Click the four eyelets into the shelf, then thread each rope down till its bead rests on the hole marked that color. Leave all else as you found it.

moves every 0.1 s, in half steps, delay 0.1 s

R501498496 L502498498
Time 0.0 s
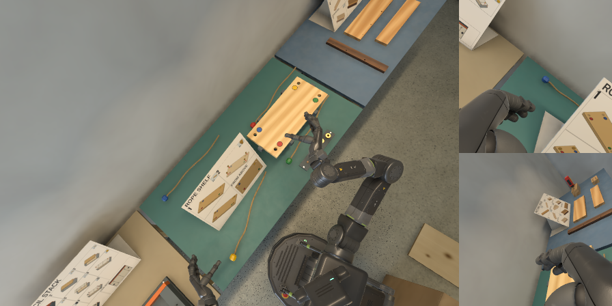C570 R538726352429521567569502572096t515488623i521606624m504606625r487607622l472604602e622752312 L441769225524541588595473487096t515512623i521394624m504394625r487393622l472396602e458808134

hold
Li501500500r500511501l500502501
R500496498 Li502500500m501500500r500542494l502524507
Lm502500500r502564467l506554496
Lr503553448l507562468
Li501500500r502525453l504539454
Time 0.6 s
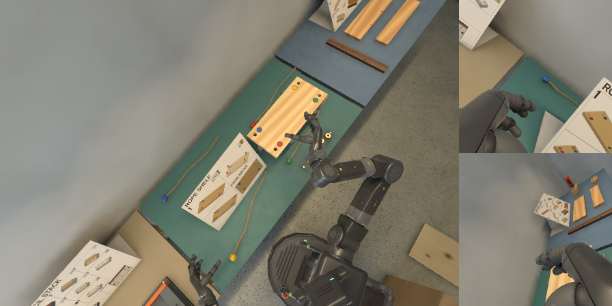C570 R538726352429521567569502572096t515488623i521606624m504606625r487607622l472604602e622752312 L442769225524541588595473487096t515512623i523395624m505394625r488448605l476435606e458808134

Lr501504475l501513464
Ll501500483
Lr500500498l501500495
Rm500498500 Lr500500498
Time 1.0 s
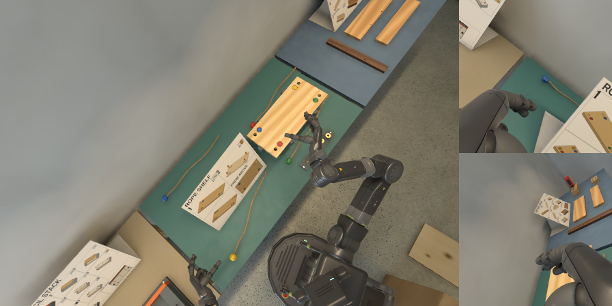C570 R538726352429521567569502572096t515488623i521606624m504606625r487607622l472604602e622752312 L442769225524541588595473487096t515512623i524395624m506394625r490460568l478461563e458808134

Ri498500500m500481499r500489501l500498501 Ll500500498
Ri496500500m500456485r500458494l502476507
Ri495500500m502444462r502436467l506446496
Rm502457456r503447447l507438468
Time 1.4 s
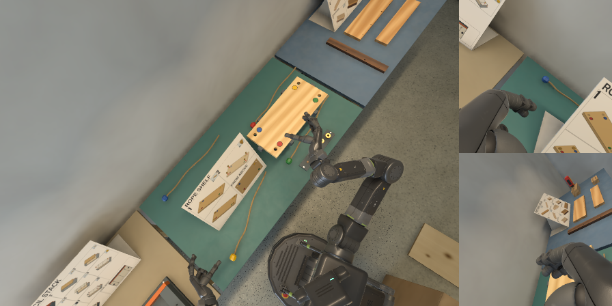C570 R538726352429521567569502572087t515488623i518605624m504574618r487579621l473591608e622752312 L442769225524541588595473487096t515512623i524395624m506394625r490460566l479461560e458808134

Ri498500500m502481467r502475452l504461454
Rl501487464
Rm500499493l501500483
Rm500500496r500500498l501500495
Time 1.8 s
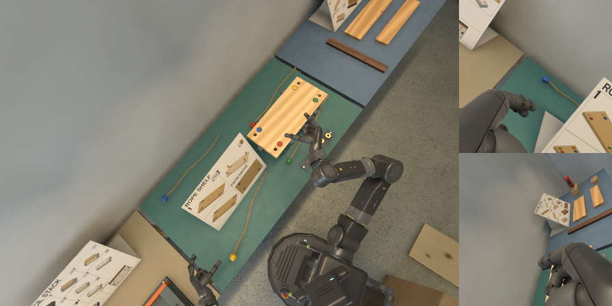C570 R538726352429521567569502572072t515488623i516605624m506544579r490540568l478539566e622752312 L442769225524541588595473487096t515512623i524395624m506394625r490460566l478461560e458808134

R503492495l501500496 L501492496
R505480495l500500498e499494504 L503480495e504486501
R507466494500500502500e501478506 L503464495502500502500e510470500
R507452494e502460502 L503452495e516456499
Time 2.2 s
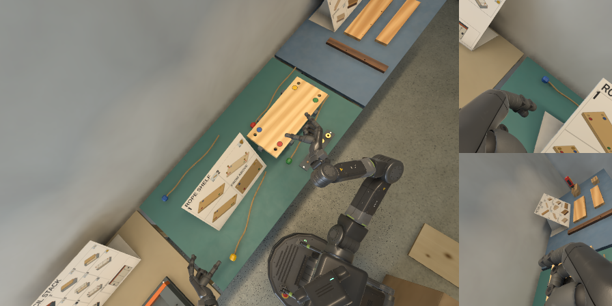C570 R539724351429521567569502572072t515488623i516605624m506544575r490540566l478539560e622750312 L442767225524541588595473486096t515512623i524395624m506394625r490460566l478461560e459805135

R505444495e505446497 L503446495e515450503
R501442496e505440495 L503444497e513446505
R499448496e507442494 L502450498e513450501
R500454498e507448494 L500456498e512454499
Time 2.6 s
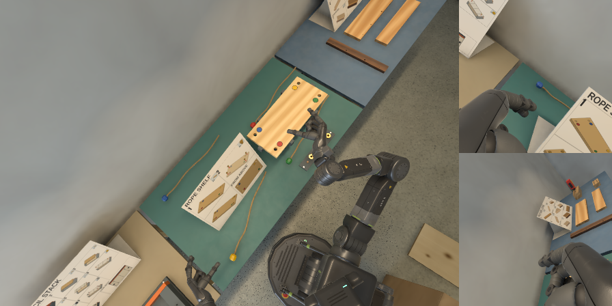C570 R540713351429520567569503572072t515488623i516605624m506544575r490540566l478539560e623738311 L442756224524540588596474486096t515512623i524395624m506394625r490460566l478461560e462795135

R500460498e507452496 L498460498e512458499
R500458498502500500500e505450497 L498460498e512458499
R499456496e505448497 L500458498e512456499
R497456497e503448497 L499456496e512456499
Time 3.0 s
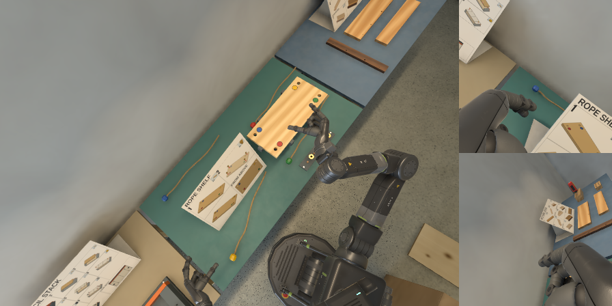C570 R540705351429520568569502572072t515488623i516605624m506544575r490540566l478539560e624728310 L442747224524540588596474486096t515512623i524395624m506394625r490460566l478461560e464786135

R497454497e503448497 L499456496e511454502
R498454498e502448498 L498456498e511456502
R498454498e502448498 L498456498e509454504
R498456498e502450498 L498458498e509456504
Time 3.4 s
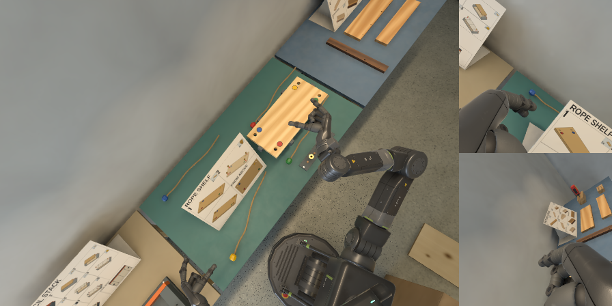C570 R539697351429520568569502572072t515488623i516605624m506544575r490540566l478539560e625720310 L442740224524540588596474486096t515512623i524395624m506394625r490460566l478461560e466779135

R498460498e500454500 L498464498e509462504
R498468498500500498500e501462504 L498472498500500498500e511466502
R496482499e499478504 L498484498e511480502
hold
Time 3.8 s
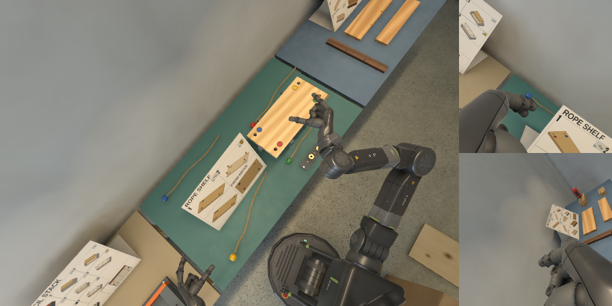C570 R539689352429520568569502572072t515488623i516605624m506544575r490540566l478539560e625711309 L442732225524540588595473486096t515512623i524395624m506394625r490460566l478461560e468772136

hold
hold
hold
hold
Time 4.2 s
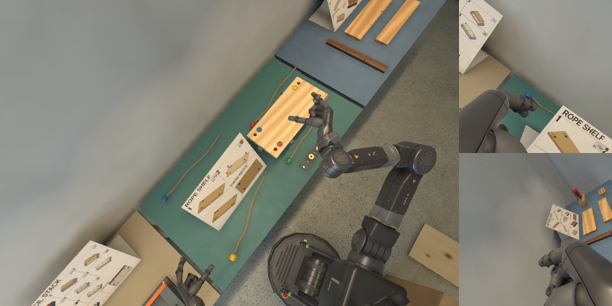C570 R539689352429521567569502572072t515488623i516605624m506544575r490540566l478539560e625710310 L441732225524541588595473486096t515512623i524395624m506394625r490460566l478461560e469771136

hold
R502500500498500500500
R505506503
R510516510494502499500
R514526517492502500500e509522504
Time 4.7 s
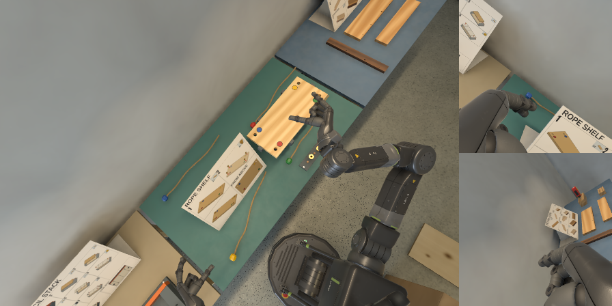C570 R540690353429522567569503572072t515488623i516605624m506544575r490540566l478539560e625712311 L441732225524541588595473486096t515512623i524395624m506394625r490460566l478461560e469771136

R517538523488502501500e513528503
R518548525485502499500e512538508
R516562525481500498500e508548510
R508572527479498498500e504554511
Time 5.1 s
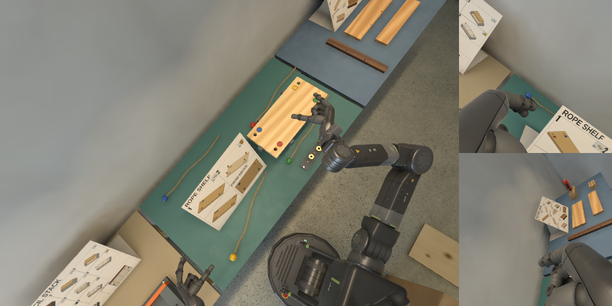C570 R543699358430528566570509571072t515488623i516605624m506544575r490540566l478539560e627717311 L442732225524541588595473486096t515512623i524395624m506394625r490460566l478461560e469771136

R496582521479496496500e499556513
R483588514476492495500e489564517
R468590503474488495500e479564519
R449594493474482495500e471568518
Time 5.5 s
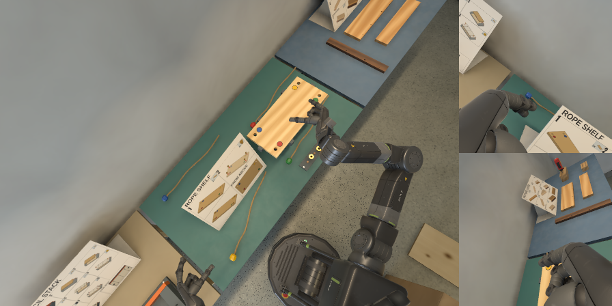C570 R540719362427541555566520572072t515488623i516605624m506544575r490540566l478539560e625732315 L442732225524541588595473486096t515512623i524395624m506394625r490460566l478461560e469771136

R432592480478478494500e454570522
R417582467480474492500e447558522
R399568448484468491500e435542520
R390558434488464490500e426534518
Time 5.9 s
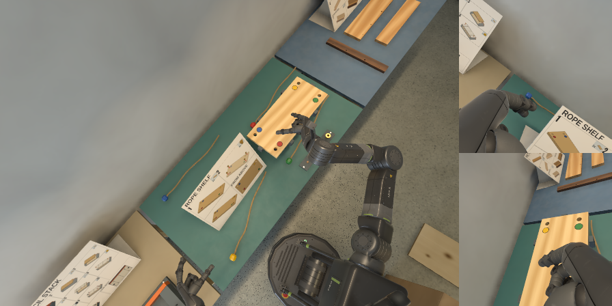C570 R524737355422552535554528579072t515488623i516605624m506544575r490540566l478539560e615744319 L442732225524541588595473486096t515512623i524395624m506394625r490460566l478461560e469771136

R385546420492462490500e416528516
R385534410495460487500e411514513
R389520403501460487500e410500509
R399508399505460487500e415488506
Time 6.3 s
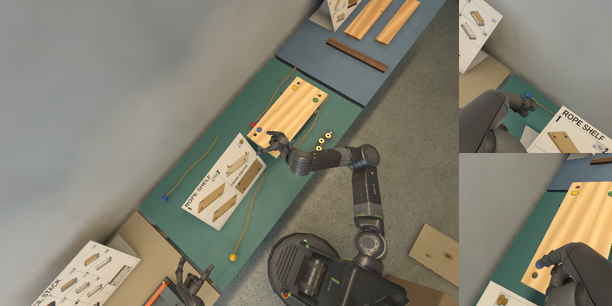C570 R503745339420559514536528589072t515488623i516605624m506544575r490540566l478539560e601748322 L441732225524541588595473486096t515512623i524395624m506394625r490460566l478461560e469771136

R411500399510462488500e423478502
R421492400514464487500e424470498
R432490404516468488500e429466495
R442488412518470488500e435462492
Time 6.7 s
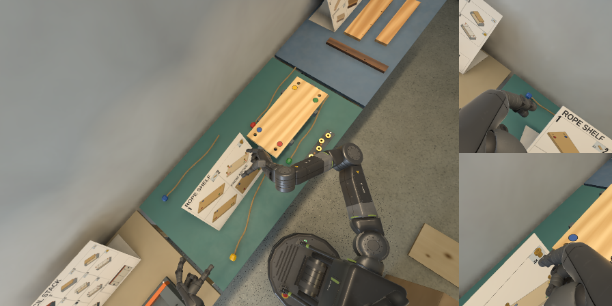C570 R485746319425566498514518597072t515488623i516605624m506544575r490540566l478539560e585744322 L441732225524541588595473486096t515512623i524395624m506394625r490460566l478461560e469771136

R453488424518474488500e449462493
R464488436516478490500e455462489
R472490447515484493500e463464490
R481490459513488493500e472472492
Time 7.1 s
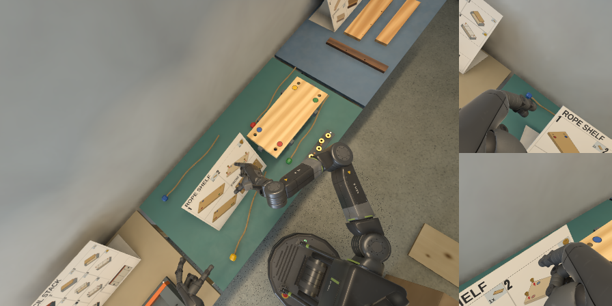C570 R476744304431572495498506600072t515488623i516605624m506544575r490540566l478539560e573736320 L441732225524541588595473486096t515512623i524395624m506394625r490460566l478461560e469771136

R487492470509490496500e480478492
R492496481505494497500
hold
hold
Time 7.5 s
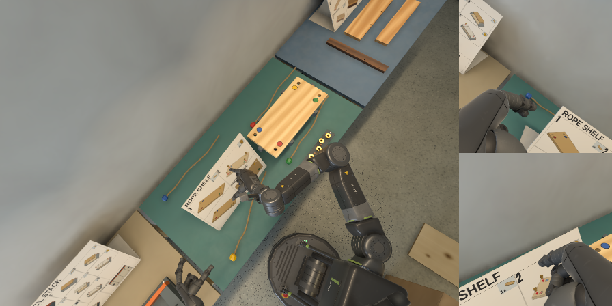C570 R473743299433574495493500600072t515488623i516605624m506544575r490540566l478539560e568732319 L441732225524540588595473486096t515512623i524395624m506394625r490460566l478461560e469770136

hold
R502496498
hold
R503498497t500504501i499497501 L497498497496500501500t500496501i500507501m500504500
R503504497t500509501i499491501 L483504498490502502500t500491501i500512501m500509500
R505512497t500511501i500489501 L467510499480504504500t500489501i500514501m500512500
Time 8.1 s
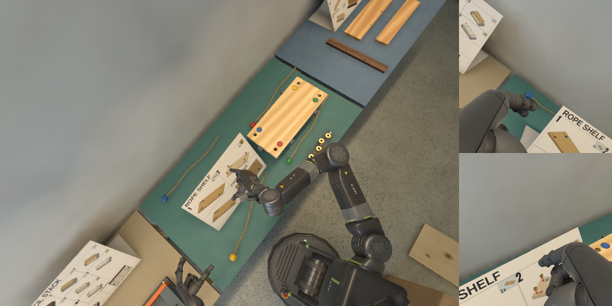C570 R473743299433574495493500600069t515490624i515604624m506544575r490540566l478539560e568732319 L441732225524542587595473487096t515510624i524399625m506396625r490460566l478461560e468769136

R505522497t500513500i500488500 L451514498473508506500t500487500i500512500m500512500
R507526496t500512500i500488500 L440516499467510507500t500488500i500511500m500512500
R507526496t500513500i500487500 L436518499465510508500t500487500i500511500m500512500
R507524496t500514500i500486500 L438520499465508508500t500486500i500511500m500512500
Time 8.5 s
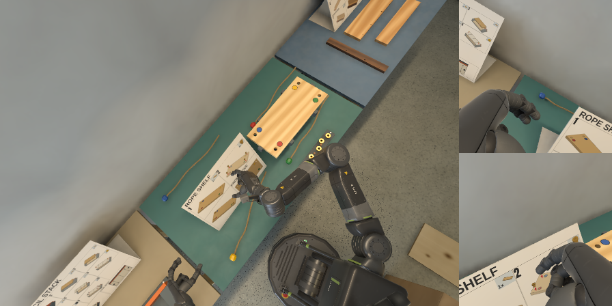C570 R474748298433574495493500600048t515503624i515590625m506544575r490540566l478539560e569734319 L432736224527557578596474486070t515497624i524413626m506409625r490460566l478461560e466762137

R509526494t500513500i500488500 L438520499465508508500t500487500i500510500m500512500
R509526494t500508500i500493500m500499499r500501499 L438520499465508508500t500491500i500505500m500507500
R507526496t500497500i500500501 L437518501465508508500t500498500i500504500m501505500
R507524496t500501500i500498500 L441518500467508507500t500498500m501503500
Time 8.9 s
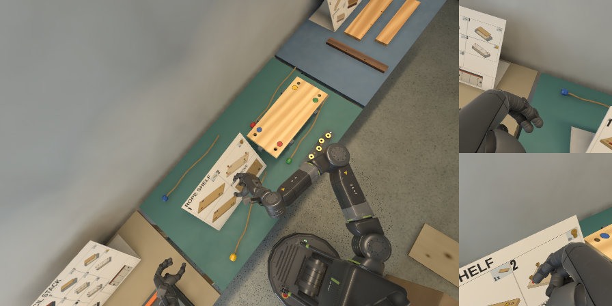C570 R475753298433574495493500600026t515518624i515575625m506544575r490540566l478539560e570736320 L419741224529575559596475486042t515482624i524425626m506423625r490460566l478461560e463751143

R505518497t500506499i501492499 L455514499475506507500t500496499i500505499m500504499r500499499
R503512497t502525494i503474493m500500498r500500498l501501498 L471510498483504506500t500501500i500501500m500501500r500499500
Rt500501500i499500500m500501501r500500501l501500500 L487502499t500499500i500499500
Rt500496501i499507501
